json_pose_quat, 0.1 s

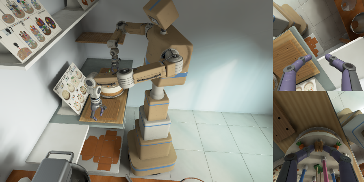R 336 -320 981, 0 0 -100, -71 71 0, 22, tips 0 -18 146, 0 20 147. L 500 257 1021, 1 0 -100, 66 75 0, 34, tips 0 26 146, 0 -26 147. Base. Camera 405 1094 1893, -15 -77 -62, -98 17 3
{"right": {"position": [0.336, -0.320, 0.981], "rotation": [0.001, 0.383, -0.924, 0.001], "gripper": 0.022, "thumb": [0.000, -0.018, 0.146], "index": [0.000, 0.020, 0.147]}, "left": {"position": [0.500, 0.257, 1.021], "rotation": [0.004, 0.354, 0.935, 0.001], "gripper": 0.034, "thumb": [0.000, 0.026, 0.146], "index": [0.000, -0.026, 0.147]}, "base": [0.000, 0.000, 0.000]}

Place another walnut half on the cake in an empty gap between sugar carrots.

{"right": {"position": [0.336, -0.320, 0.979], "gripper": 0.018, "thumb": [0.000, -0.017, 0.146], "index": [0.000, 0.019, 0.147]}, "left": {"thumb": [0.000, 0.025, 0.146]}}
